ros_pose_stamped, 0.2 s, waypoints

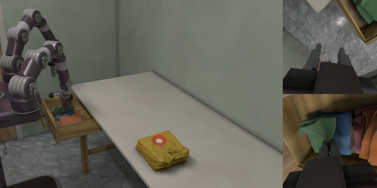R 334 197 728, -1 43 -90, 2 -90 -43, 10. L 355 452 875, -1 0 -100, -77 -63 1, 45. Base. Camera -76 -1563 1648, 45 79 -42, 88 -48 3
right_pose: {position: {x: 0.3338, y: 0.1967, z: 0.7277}, orientation: {x: -0.976, y: -0.012, z: 0.001, w: 0.219}}
right_gripper: {position: 0.0097}
left_pose: {position: {x: 0.3554, y: 0.4517, z: 0.8747}, orientation: {x: 0.904, y: -0.428, z: -0.003, w: 0.002}}
left_gripper: {position: 0.0447}
base: {forward: 0.0000, left: 0.0000, turn_left: 0.000}

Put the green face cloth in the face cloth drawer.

right_pose: {position: {x: 0.3337, y: 0.1914, z: 0.7162}, orientation: {x: -0.983, y: -0.012, z: 0.001, w: 0.184}}
right_gripper: {position: 0.0056}
left_pose: {position: {x: 0.3555, y: 0.4518, z: 0.8746}, orientation: {x: 0.904, y: -0.428, z: -0.003, w: 0.002}}
base: {forward: 0.0002, left: 0.0000, turn_left: 0.000}
